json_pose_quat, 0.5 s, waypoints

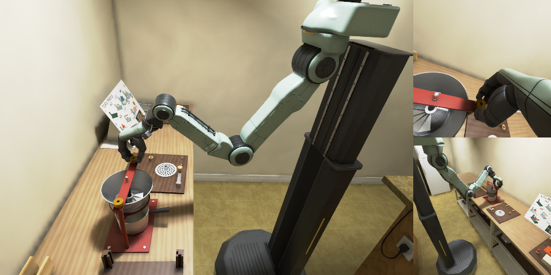R 701 0 248, 2 1 -100, 89 -45 1, 20, tips 18 35 148, 31 74 150, 7 75 150, -13 52 68. Base. Camera 561 739 809, -15 -83 -53, -99 14 7
{"arm": {"position": [0.701, 0.000, 0.248], "rotation": [0.000, -0.850, -0.526, -0.011], "gripper": 0.020, "thumb": [0.018, 0.035, 0.148], "index": [0.031, 0.074, 0.150], "middle": [0.007, 0.075, 0.150], "ring": [-0.013, 0.052, 0.068]}, "base": [0.000, 0.000, 0.000]}

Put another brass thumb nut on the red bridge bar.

{"arm": {"position": [0.701, -0.001, 0.249], "rotation": [-0.001, -0.887, -0.462, -0.007], "gripper": 0.005, "thumb": [0.020, 0.047, 0.145], "index": [0.030, 0.067, 0.148], "middle": [0.008, 0.068, 0.147], "ring": [-0.013, 0.051, 0.068]}}
